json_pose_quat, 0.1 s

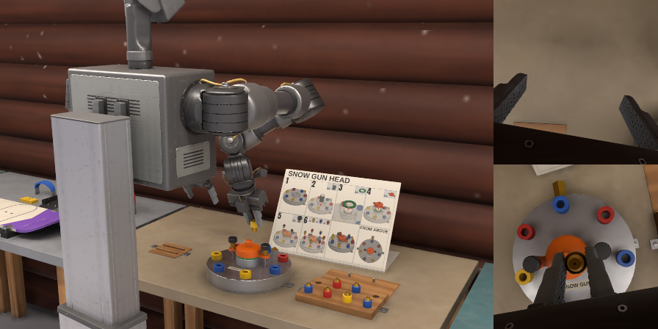R 418 -75 189, 44 6 -89, 14 -99 0, 23. L 548 261 173, 47 0 -88, 0 -100 0, 110. Base. Camera -961 -1136 788, 76 60 -23, 62 -79 -1
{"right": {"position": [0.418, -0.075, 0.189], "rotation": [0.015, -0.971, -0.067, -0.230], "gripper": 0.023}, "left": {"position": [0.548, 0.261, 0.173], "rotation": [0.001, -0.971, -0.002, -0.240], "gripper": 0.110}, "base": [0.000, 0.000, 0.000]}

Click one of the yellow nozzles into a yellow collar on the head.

{"right": {"position": [0.402, -0.022, 0.188], "rotation": [0.019, -0.970, -0.084, -0.229], "gripper": 0.012}, "left": {"position": [0.548, 0.261, 0.174]}}
